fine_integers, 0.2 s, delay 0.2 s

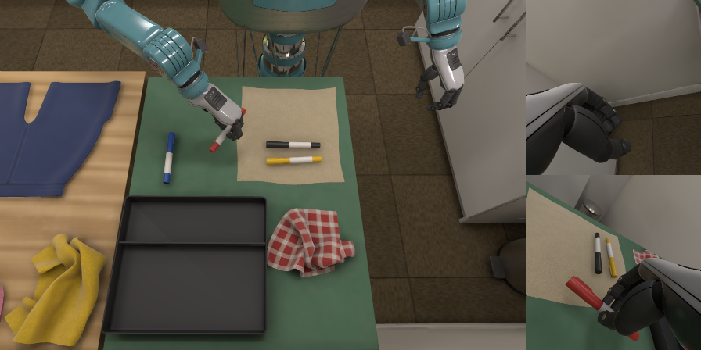R 413 -161 59, -1 -1 -100, 56 83 -1, 9, tips 16 32 124, 21 56 125, 4 56 125. L 339 330 66, 2 -3 -100, -82 -58 0, 25, tips 15 -27 125, 22 -66 125, 5 -67 126. Base. Camera 795 -90 699, -38 1 -93, 2 100 1
41293,-16060,5926,-9142,-30029,160,900,1557,3198,12389,2130,5564,12455,400,5632,12473,33878,33010,6628,27757,-14381,428,2495,1545,-2688,12453,2150,-6642,12517,452,-6725,12574,0,0,0

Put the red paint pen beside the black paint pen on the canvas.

40406,-7394,6182,-16475,-26715,86,0,1707,4566,11935,2057,4689,12096,431,5103,12223,33887,33013,6624,27776,-14363,451,2475,1549,-2698,12453,2146,-6581,12514,455,-6731,12571,-1,-9,-2
